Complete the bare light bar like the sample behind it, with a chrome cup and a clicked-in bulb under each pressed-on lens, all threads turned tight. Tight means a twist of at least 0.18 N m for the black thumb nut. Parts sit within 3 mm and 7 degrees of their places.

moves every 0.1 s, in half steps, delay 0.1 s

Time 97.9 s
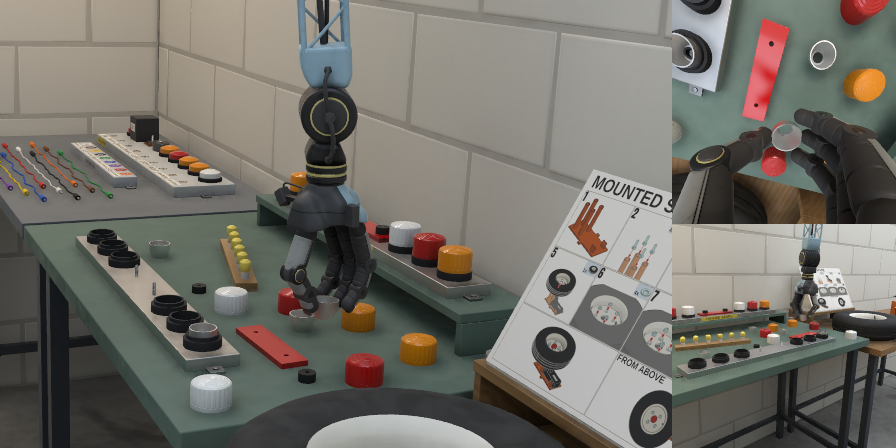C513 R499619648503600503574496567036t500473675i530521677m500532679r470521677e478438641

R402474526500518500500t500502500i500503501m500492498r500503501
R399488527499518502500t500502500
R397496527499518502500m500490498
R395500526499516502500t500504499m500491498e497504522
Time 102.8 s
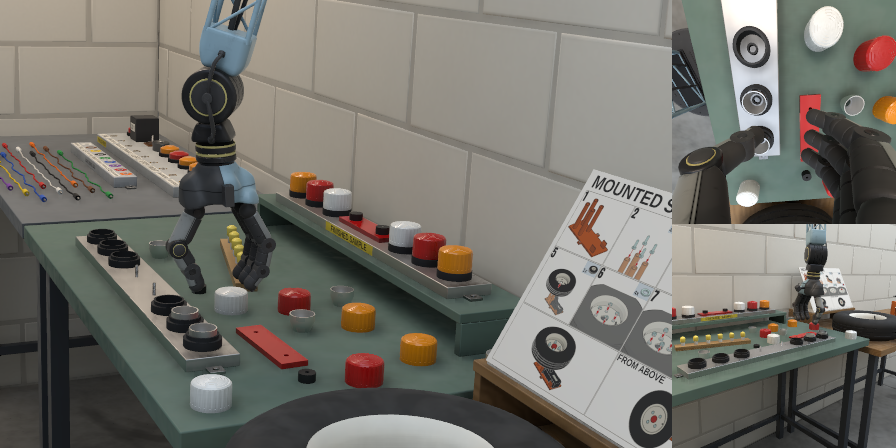C513 R467616657506600502593493537054t500461676i530537678m500538678r470537678e476433648

R603496484499506502500
R605498485499506502500
R606498483500506500500
R603500484500506500500
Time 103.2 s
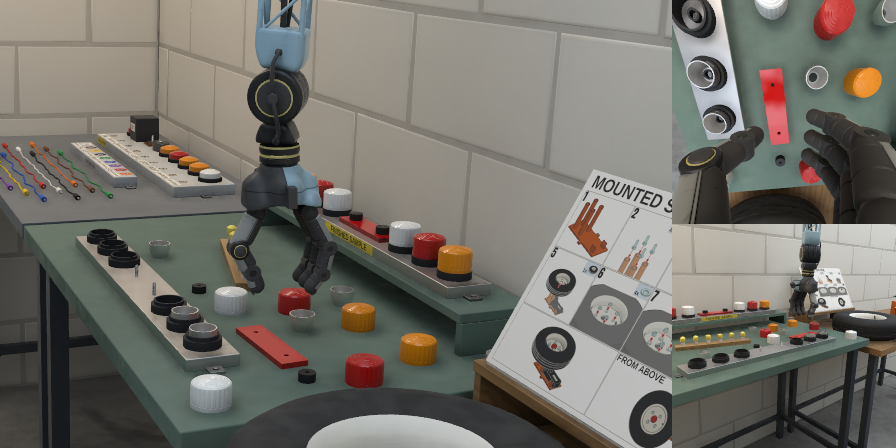C513 R487616654505600502594495533054t500461676i530537678m500538678r470537678e476432647

R604500482498506499500
R603500486499506497500
R603498486501506498500
R603498484500506500500
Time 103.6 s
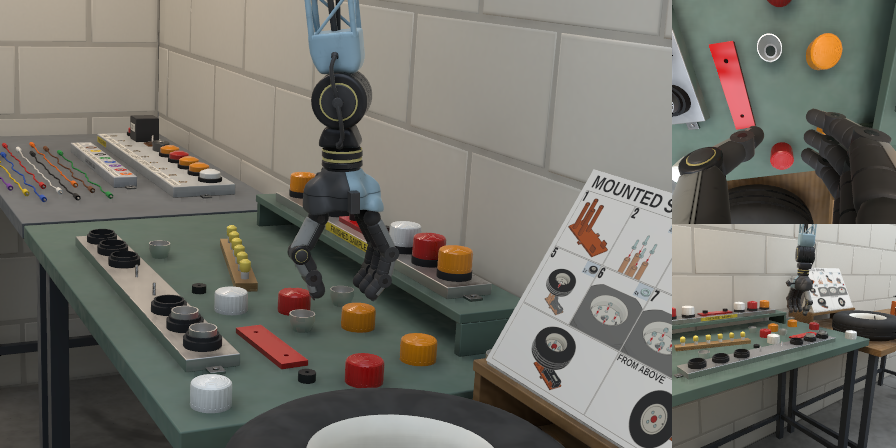C513 R510616651505600502596495528054t500461676i530537678m500538678r470537678e476435648

R604498482498506499500e506538514
R603500486498504499500e507544511
R605500487500506500500e508548502
R604500482501506498500e508552500
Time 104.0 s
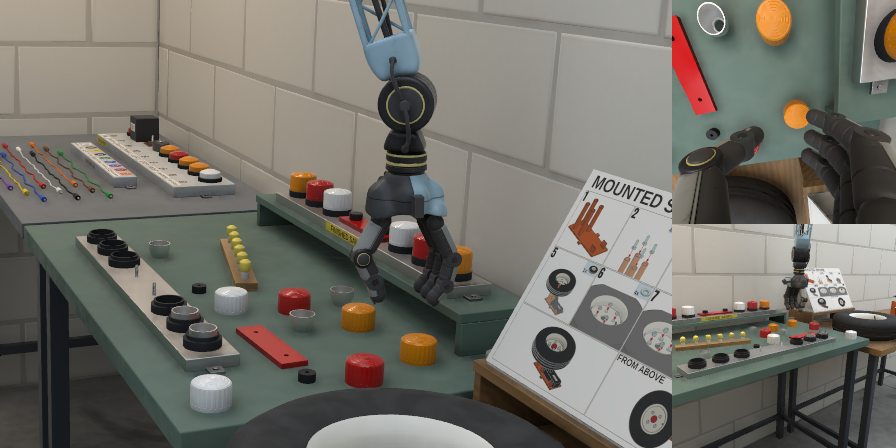C513 R536616647503600501597497524054t500461676i530537678m500538678r470537678e478445649

R602500484501506498500e509560497
R597504486
R588506486499504497500
R577510488499504497500
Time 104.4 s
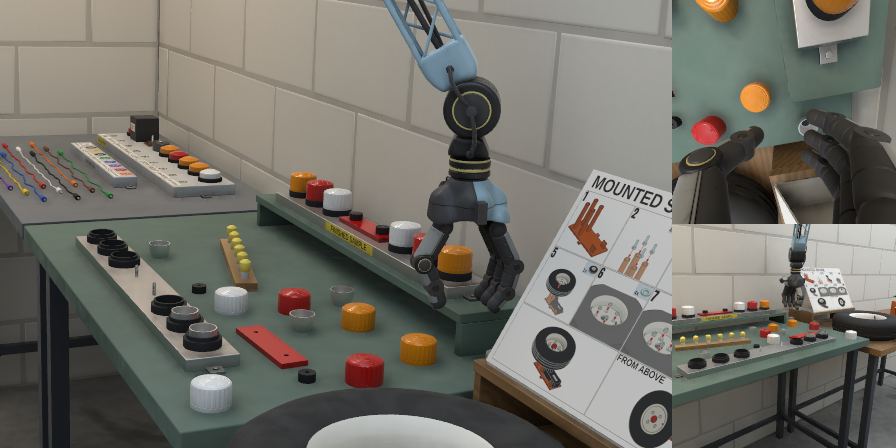C513 R555616644503600501598497521054t500461676i530537678m500538678r470537678e480456649

R564514491
R544522495501502498500
R526528496
R511526497
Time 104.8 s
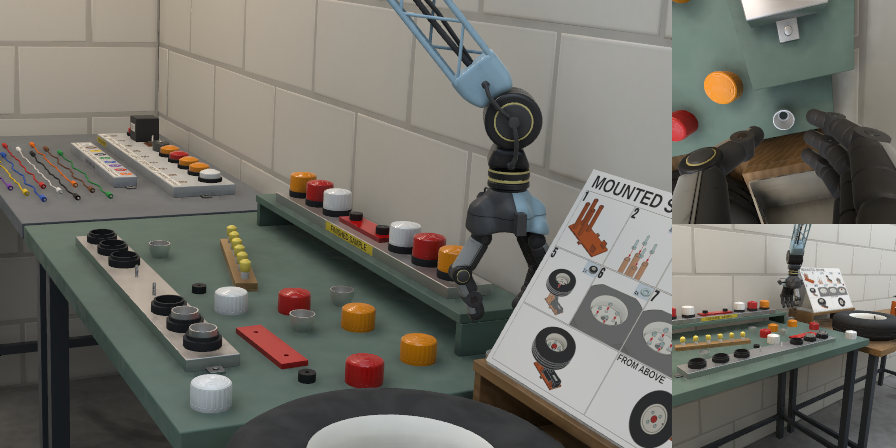C513 R568621642503600501598497518054t500461676i530537678m500538678r470537678e480474645

R503518499
R500508500
R498504499
hold
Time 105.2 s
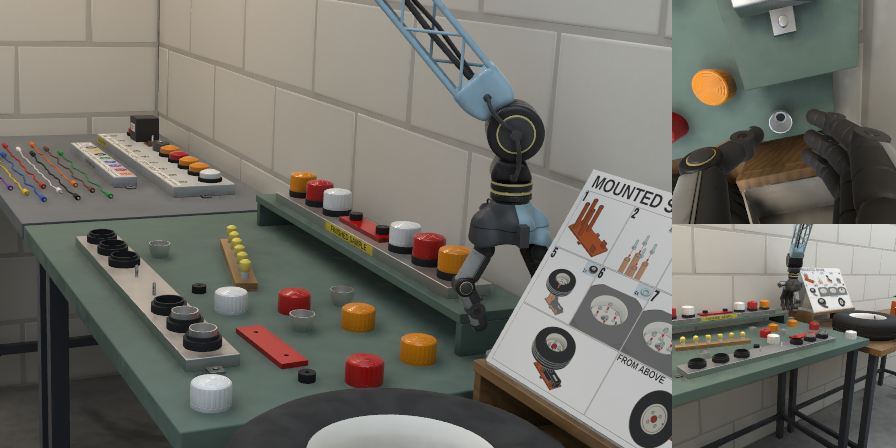C513 R568623642504600501598496518054t500461676i530537678m500538678r470537678e480477645

hold
hold
R498506499
R497514497
R495526496499500502500
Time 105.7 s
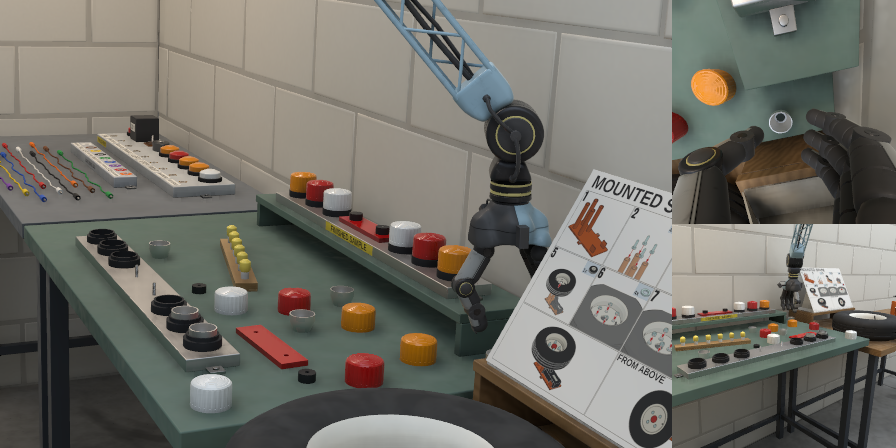C513 R568624642504600501598496518054t500461676i530537678m500538678r470537678e480477645

R497534497
R497538497
R499534497
R498528499
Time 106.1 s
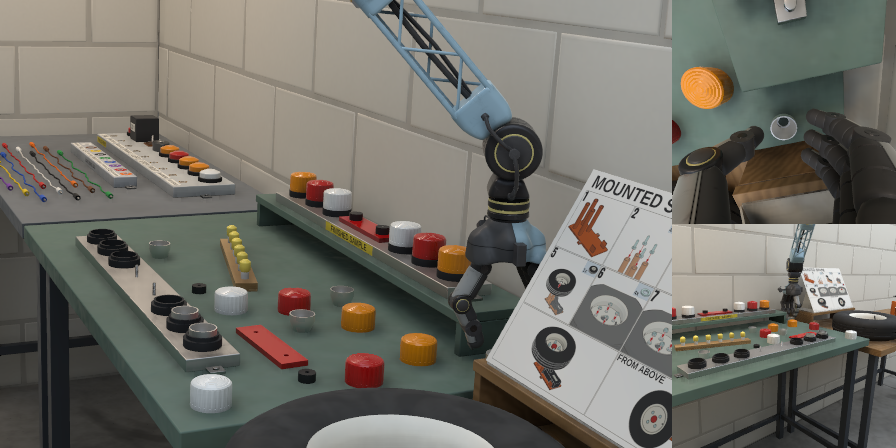C513 R568631641503600500598497518054t500461676i530537678m500538678r470537678e479485644

R500522500
R500516500
R500508500
R499504502
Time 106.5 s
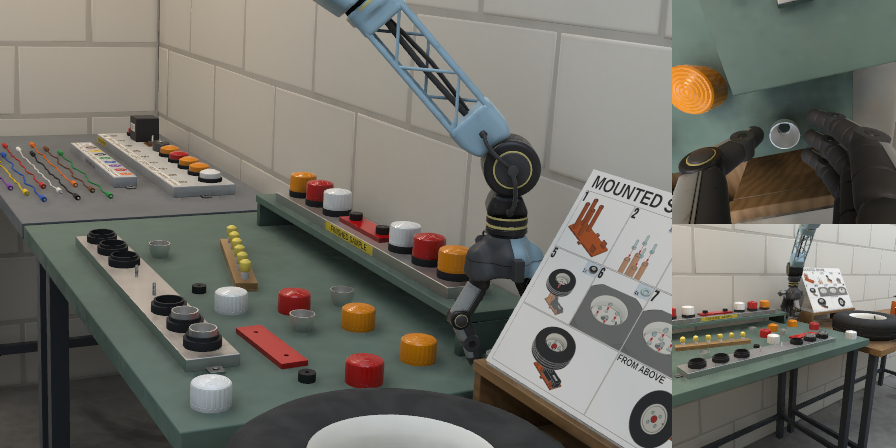C513 R567636641503600500598497518054t500461676i530537678m500538678r470537678e478491643

hold
hold
hold
Rt500504500i500496500m500496500r500497501
R500500500500502500500t500507500i500493500m500493500r500494501
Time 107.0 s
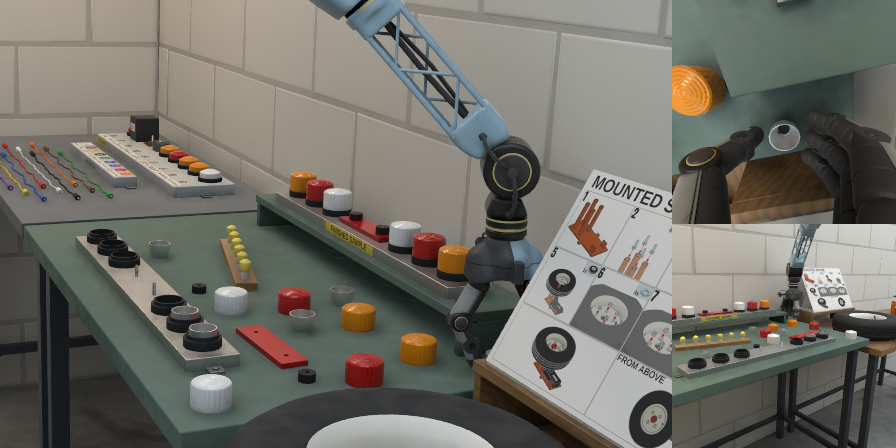C513 R567637641503600500598497518054t500461676i530537678m500538678r470537678e478492643

Rt500510500i500490500m500490500r500491500
R500500500500502500500t500505500i500495500m500495500r500495500
R500498500500504500500t500505500i500495500m500495500r500494500
Rt500503499i500499499m500498499r500498499
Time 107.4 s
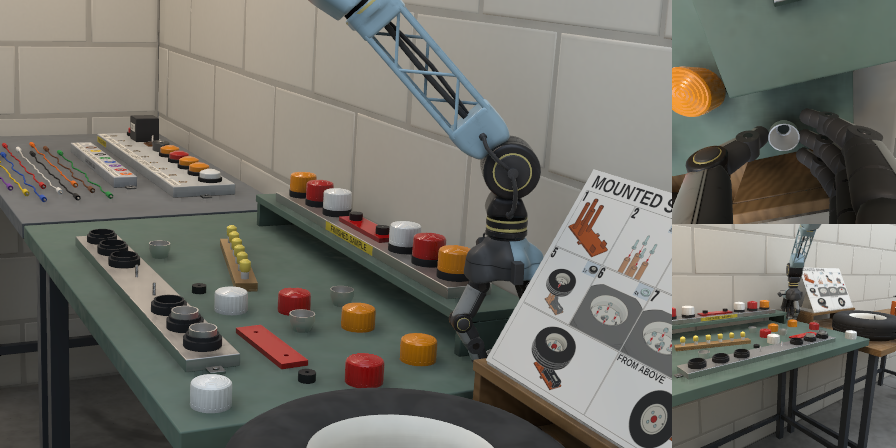C513 R568637641503600500599497517038t500468676i530529678m500530678r470530678e477492643

R498500499500502500500t500507498i500497499m500496499r500497499
R498498499500502500500t500511497i500496499m500494499r500496499
R500488500i500496499m500493498r500496499
R500476500t500510497i500495499m500491498r500496499
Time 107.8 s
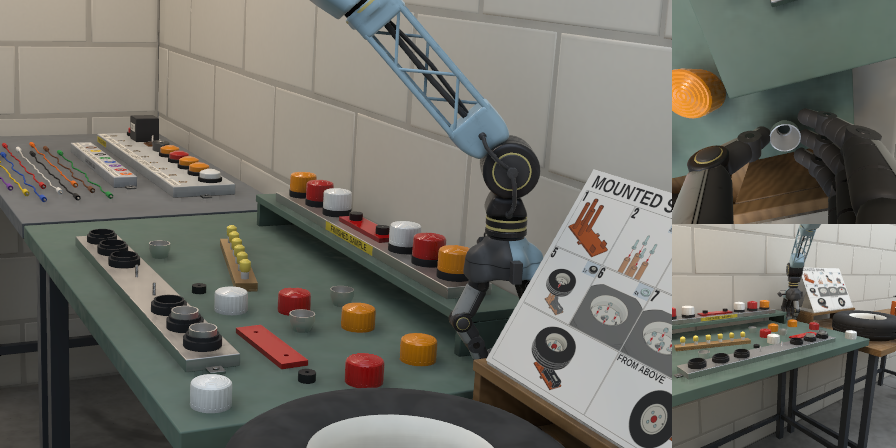C513 R567636641503600500599497515035t500472675i530526677m500530679r470526677e478492643

R496458501500498500500m500488497r500496499
R488442505t500508498i500497500
R470434509500496500500e510400528
R453432515500494500500t500507498m500489497
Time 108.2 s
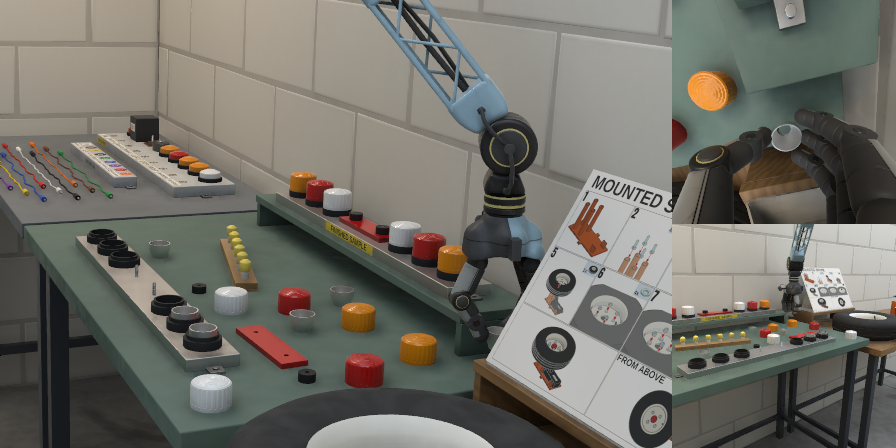C513 R564625642504600501599496517035t500473675i530521677m500531679r470522676e480474646

R433440521499494502500t500505499i500501500m500491498r500501500
R414456526499494502500t500504499r500502501
R401474530499494502500t500503500i500502501
R398484533499494502500t500502500m500492499r500502501
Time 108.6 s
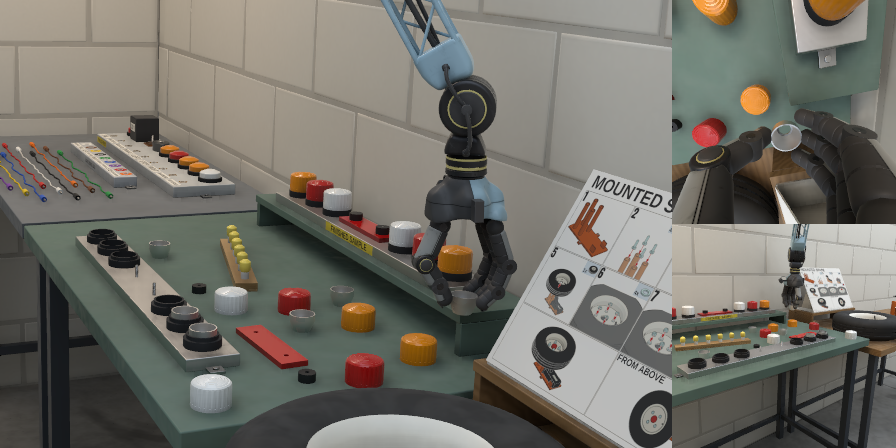C513 R549615647504600501598496521035t500473675i530522677m500531679r470522677e479455651

R398494533501494503500i500502501
R398498531501494503500t500502499m500494498r500502500
R396500530499492504500i500502500m500494498
R396500530499492504500t500501499
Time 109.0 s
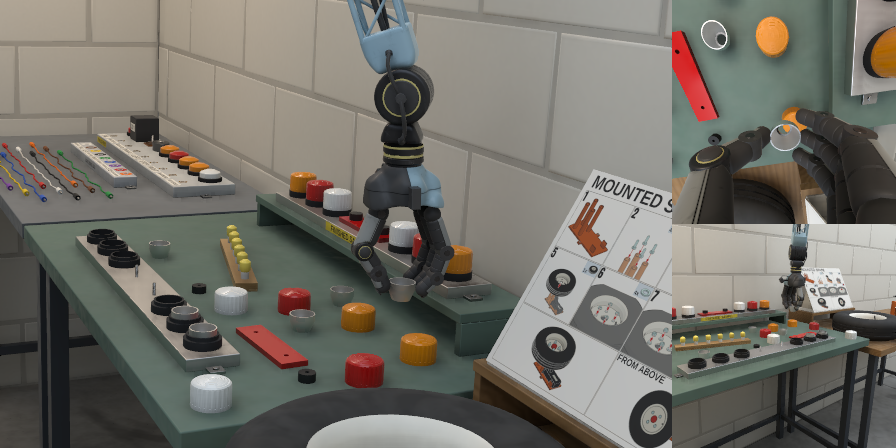C513 R527614653504600501597496526036t500471676i530524678m500530679r470524677e476441654

R397500535499494502500t500502500m500494499
R396500530499494502500t500506499i500499500m500493499r500499500
R398500531499494502500t500510498i500497499m500491498r500497500
R398502531499494502500t500512497i500496499
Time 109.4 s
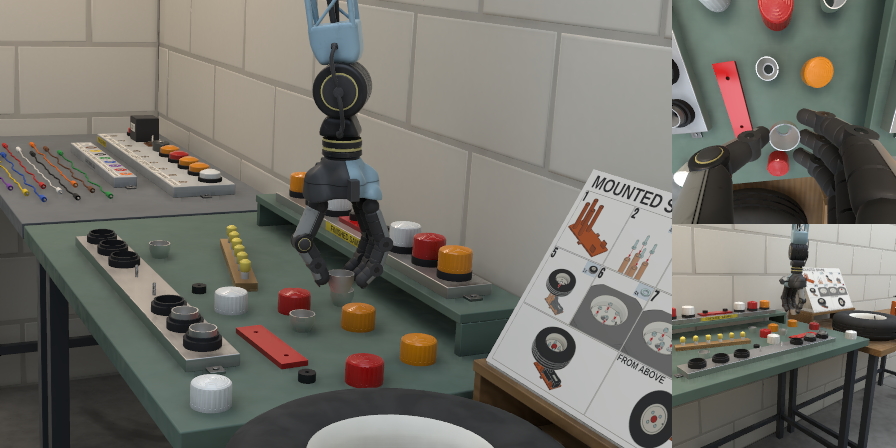C513 R504614660503600500595497531036t500470676i530525678m500529679r470525677e474433658

R398500533502492501500t500508498m500492498
R396500530502492501500t500505498i500499500
R396500530499494502500t500503499i500501500m500492498r500501500
R398500533499494502500t500502499i500502500m500493498r500502500
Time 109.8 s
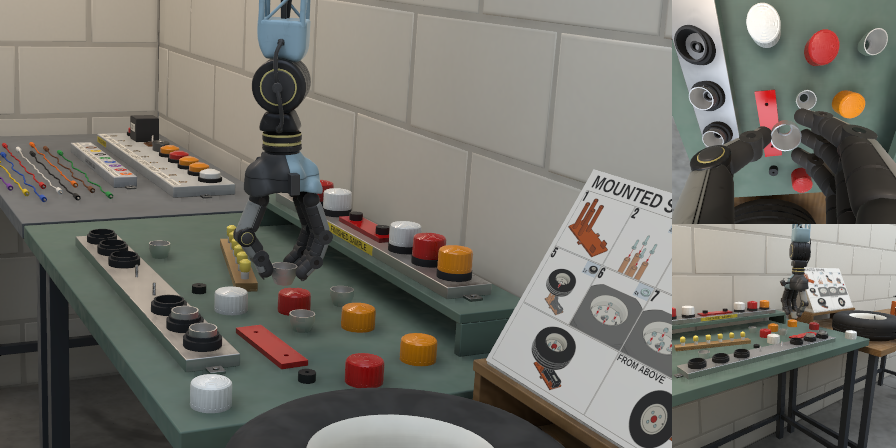C513 R481614667504600501593496536035t500472676i530522677m500530679r470522677e472429660

R397502535499494502500t500502500i500503501
R396502532499494502500t500501500m500494499r500502501e495508524
R401502528499494502500t500502500m500494499e498508520
R408502528502494501500e496512526
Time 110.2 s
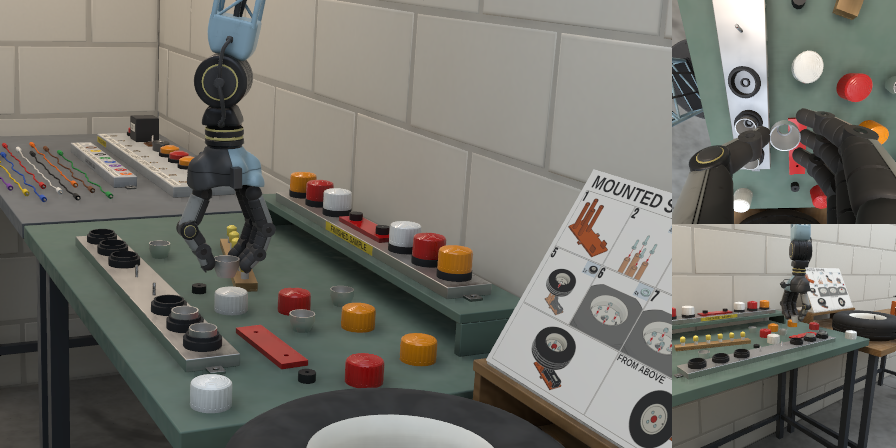C513 R459614674503600500592497540036t500470676i530524678m500530679r470524678e470430667

R418504527502494501500e492518531
R430506522499496502500m500495499e494520527
R449512516t500502499i500501500e498524520
R468520509r500501500
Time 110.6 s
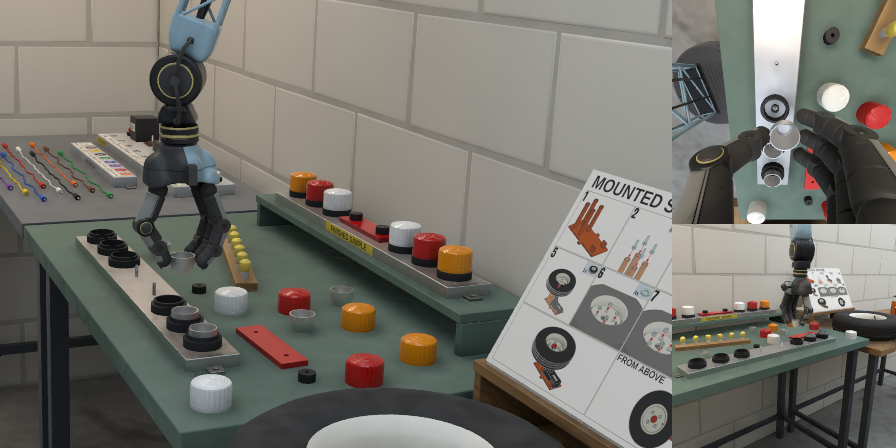C513 R441615679503600501590497543036t500470677i530524678m500529679r470525678e469435674

R484522503m500496499
R495520503
R498512499t500504499i500499500m500494499r500499500
Rt500506498r500498499
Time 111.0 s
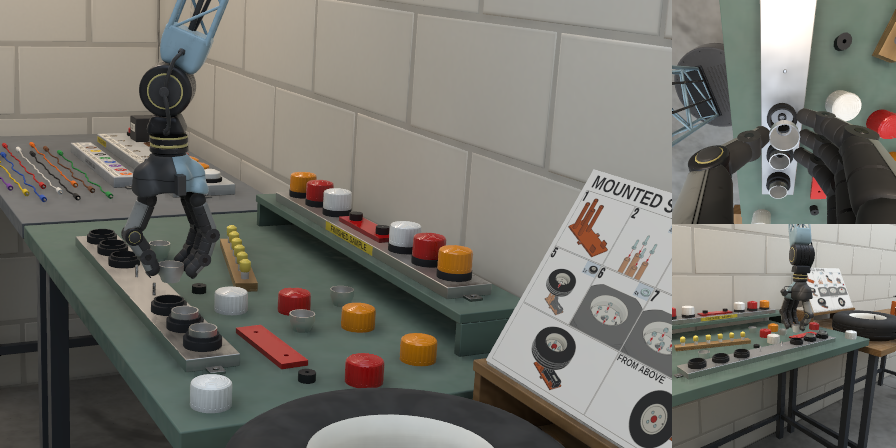C513 R438620680502600501590498543036t500470676i530525678m500529679r470526678e470440675

Ri500498499m500493498
Ri500499500
Rt500505499
Rt500506499i500499500m500492498r500499500
R500500500501500498500
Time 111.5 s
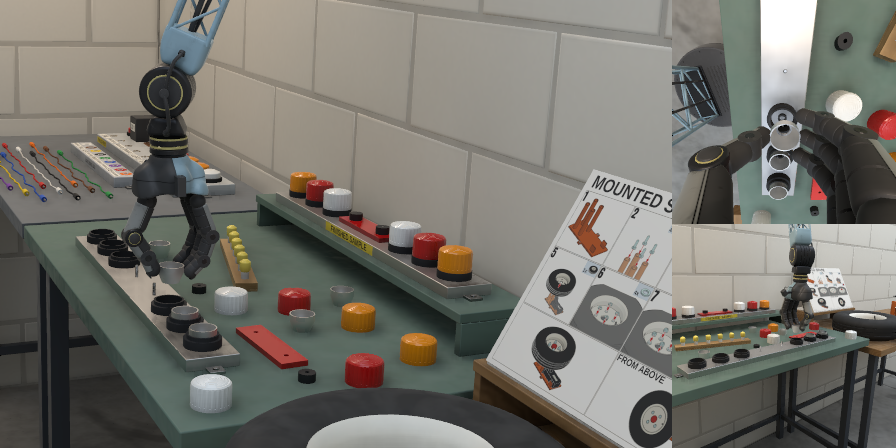C513 R439619680502600501590498543035t500471676i530524678m500529679r470524677e470440675

Rm500493499
Rt500505499
Rt500503499i500501500m500494498r500501500
R498506499t500502499m500494498r500502500
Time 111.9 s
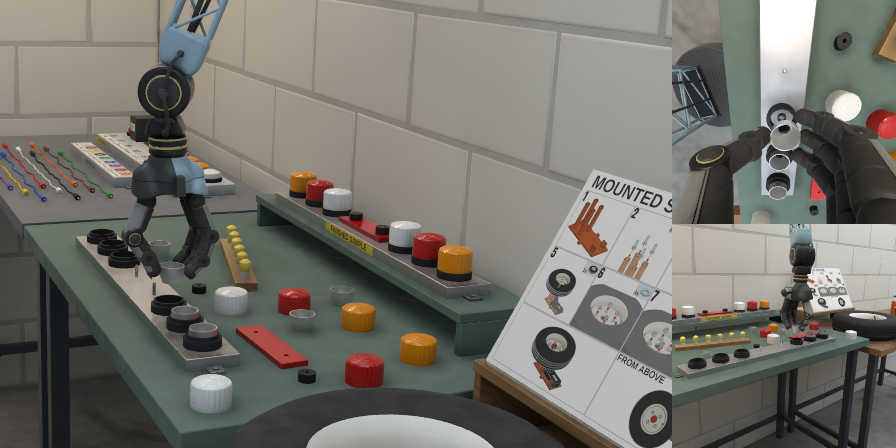C513 R439619680503600501590497543036t500471676i530523677m500530679r470523677e470440675

R498514499501500498500
R499526497
R497536497501500496500t500505499m500493498r500499500
R499536497t500508498i500498500m500492498r500498500
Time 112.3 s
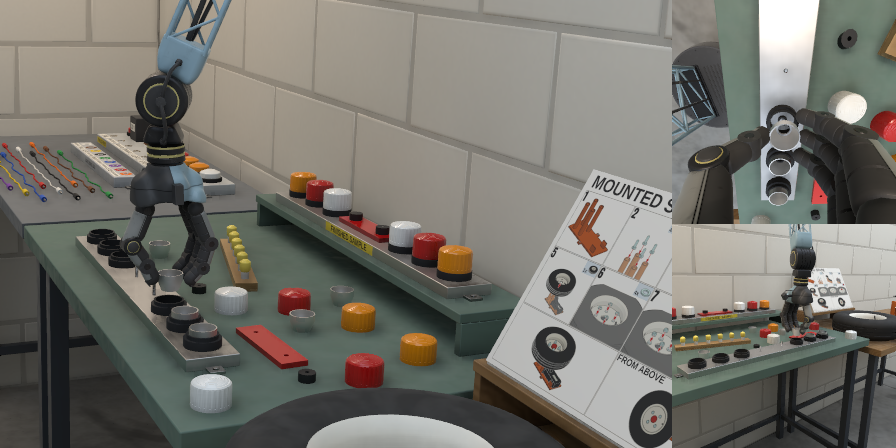C513 R438624679504600501590496543036t500470676i530524677m500529678r470525677e471443675

R498530499t500510498i500497500m500491498r500497500
R500520500t500509498
R498514499t500506499i500499500m500492499r500499500
Rt500503499i500501500m500493498r500501500
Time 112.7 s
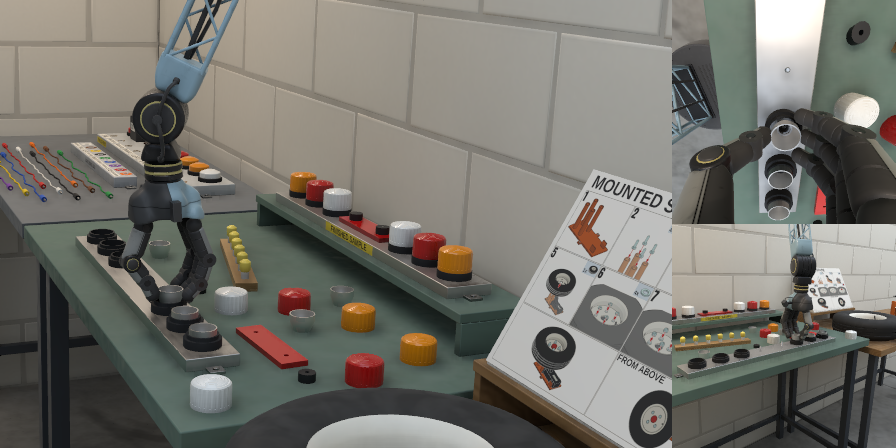C513 R438630679505600502590495543035t500472676i530522677m500530679r470522677e472451674

Rt500502499i500502500r500502500
R500504500t500501500i500503500m500493498
Rt500501500r500502500
R500500500
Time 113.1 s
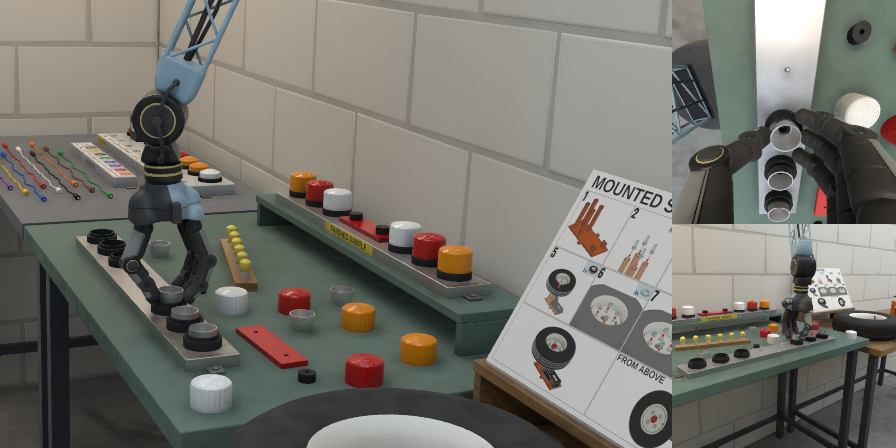C513 R438630679505600502590494543036t500471676i530524678m500530679r470524677e472452674

Rm500494499
hold
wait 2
Rt500501500m500497500
R500502500500502500500t500499500m500501500
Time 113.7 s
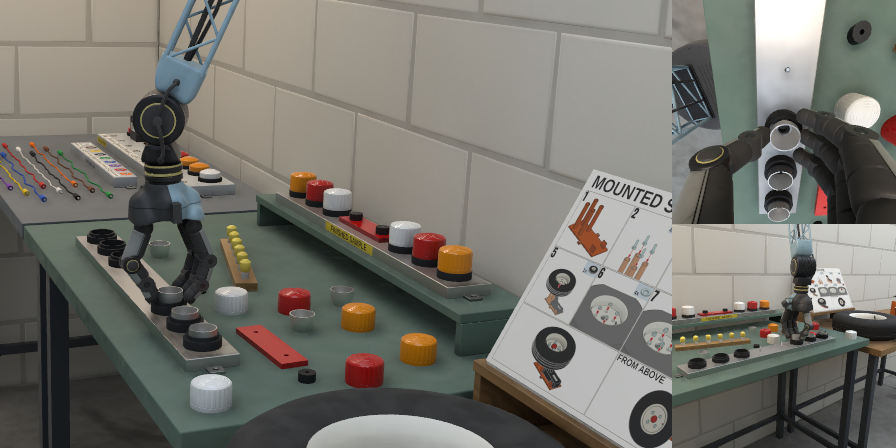C513 R438630679505600502590495543036t500471676i530525678m500530679r470525677e472451674

Ri500501500r500501500
R500502500500502500500t500499500
R500502500502504501500t500498500i500502500m500501500r500502500
R500500500t500498500i500503500m500502500r500503500
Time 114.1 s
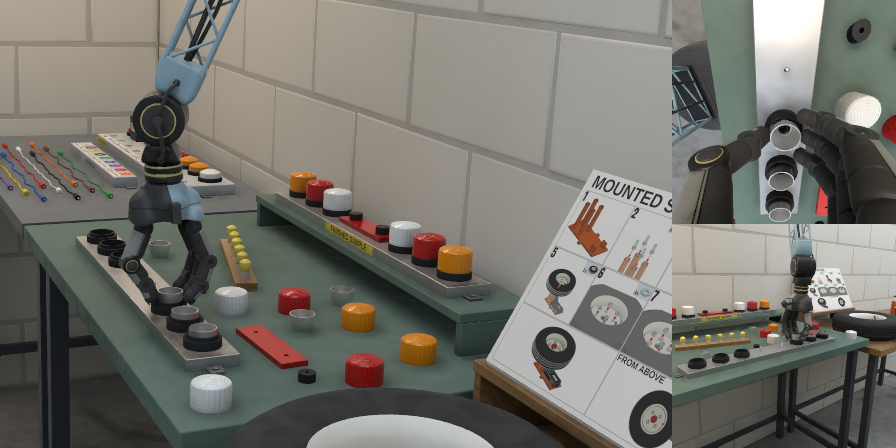C513 R438630679505600502591495542038t500470676i530525678m500531679r470526677e472452674

R500490500t500493500i500507500m500505500r500506500
R500480500t500489499i500510500m500507499r500509500
R506466500t500491499i500509500r500509500
R519456500t500495500m500502500
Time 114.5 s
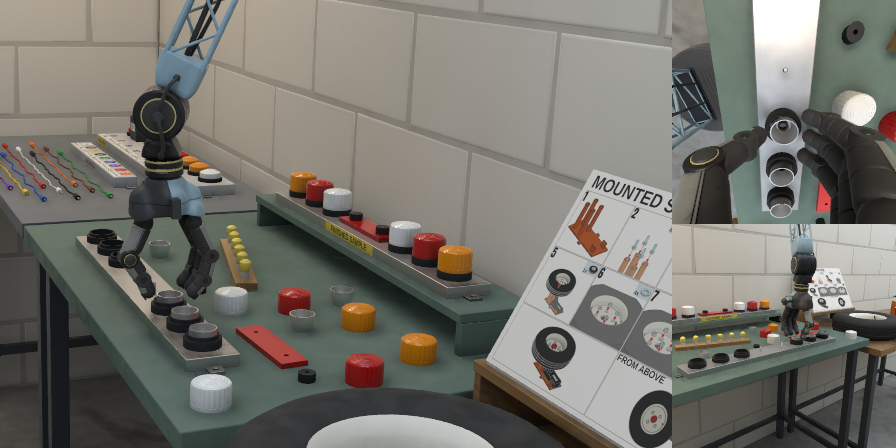C513 R438627679505600502591495541051t500463676i530533678m500537679r470532678e472450673

R551462499
R578474497497498501500m500499500
R597484497t500501500i500501500
R605492499499498502500
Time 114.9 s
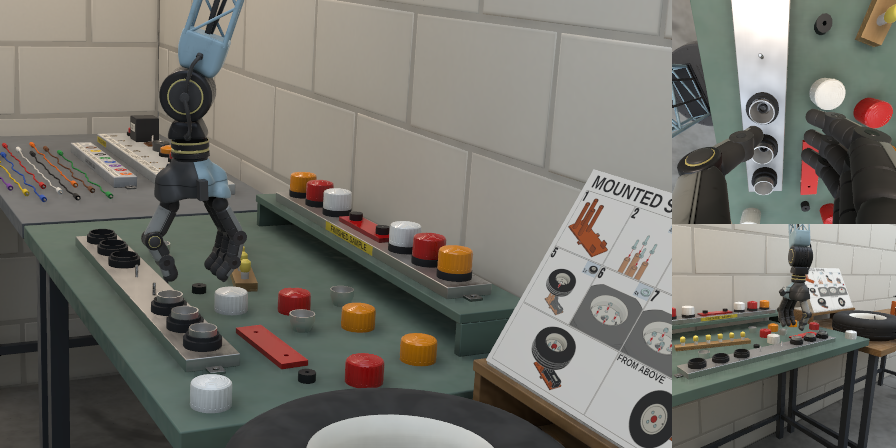C513 R451620679505600502591495542055t500460676i530537678m500538679r470537678e471439672

R606496495
R606498495500498500500
R599500497500498500500
R590502499
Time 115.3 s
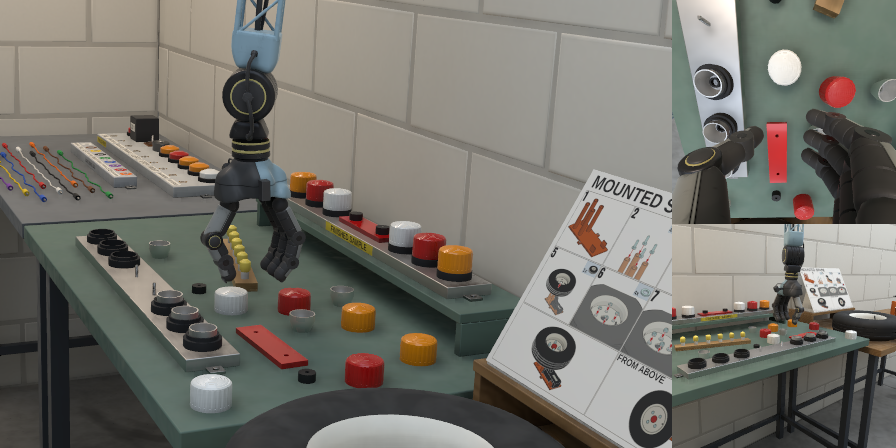C513 R477619678503600502590496543054t500460676i530537678m500537678r470537678e470435671

R578504497500500500500
R566506497
R549512498
R530518499
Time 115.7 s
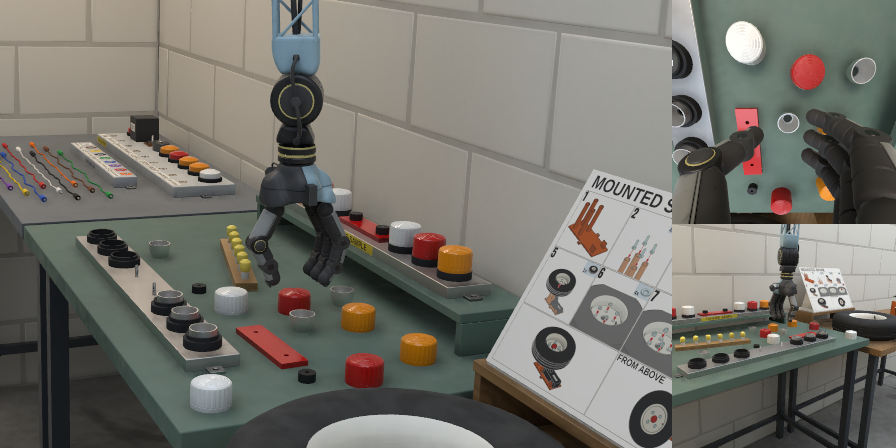C513 R490620678503600502590497543054t500460676i530537678m500537678r470537678e470437671

R513518500
R504514499
R500508500
R497504501500498500500
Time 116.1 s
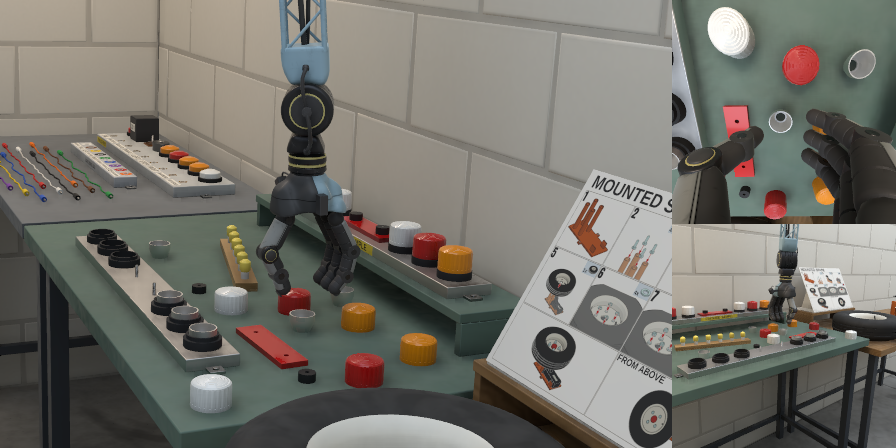C513 R493624678503600502590497543054t500460676i530537678m500537678r470537678e471441671

hold
R500500500
hold
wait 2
R498508499
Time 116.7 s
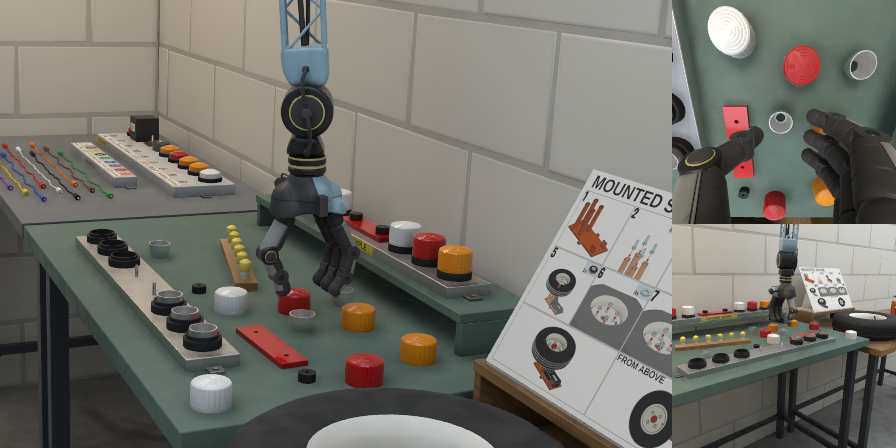C513 R493624678503600502590497544054t500460676i530537678m500537678r470537678e471441671

R497520497
R495534494
R497540495
R497538497
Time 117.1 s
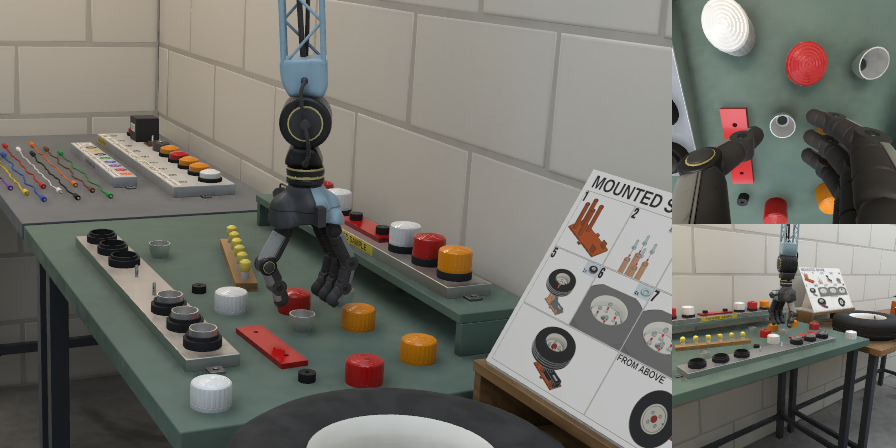C513 R492631677503600502590497544054t500460676i530537678m500537678r470537678e473448671

R500532500499502497500
R500522500
R499514502500500500500
R500506500
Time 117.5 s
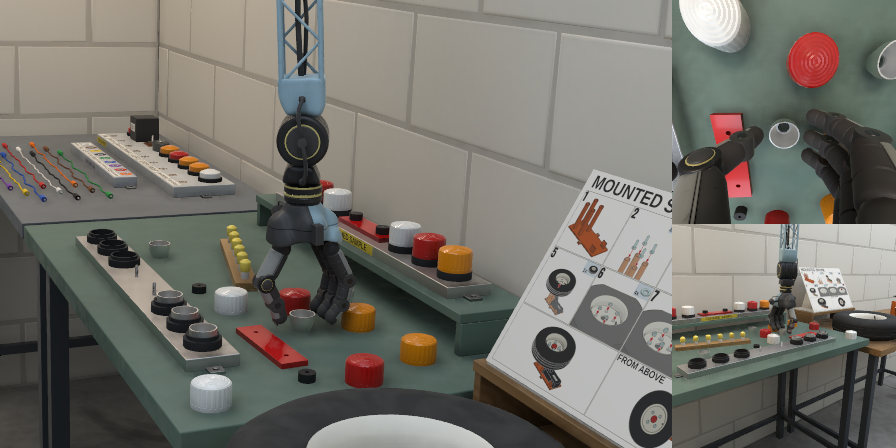C513 R492636677503600501590497543054t500460676i530537678m500537678r470537678e473452672

hold
hold
hold
Rt500503500i500497500m500496500r500497500
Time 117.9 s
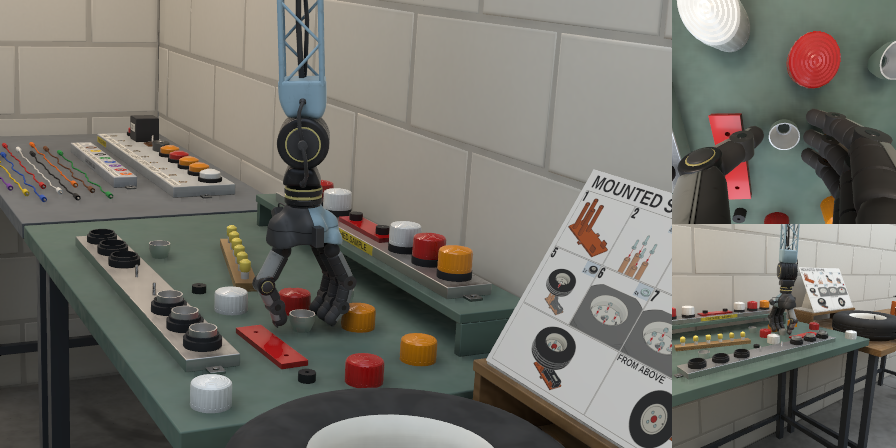C513 R492636677503600501590497543054t500460676i530537678m500537678r470537678e473453671

R500500500500502500500t500507500i500494500m500493500r500494500
R500500500500504500500t500510500i500490500m500490500r500491500
Rt500505500i500496501m500495500r500496501
R500500500500502500500t500505500i500496501m500495500r500496501
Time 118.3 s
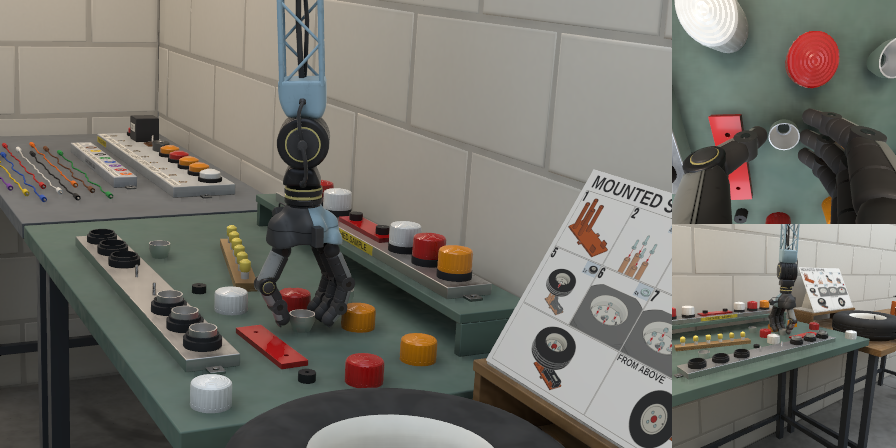C513 R492636677503600501591497542040t500467676i530531678m500530678r470531678e473453671

R500500500500504500500t500501500i500501500m500499500r500501500
Rt500505499i500498499m500497499r500498499
R500498500500502500500t500509497i500496498m500494498r500497498
R500490500t500512497i500494499m500493498r500495499
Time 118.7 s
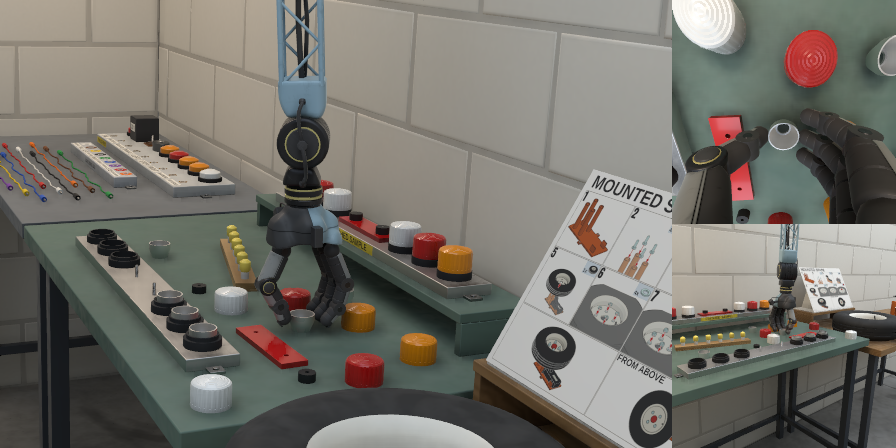C513 R492636677503600501592497540038t500468676i530529678m500529678r470529678e473453672

R498478499t500510497m500492498
R495460503t500509498m500490498r500496500
R491446508i500497500m500488498
R477436520t500509498m500487497r500498500
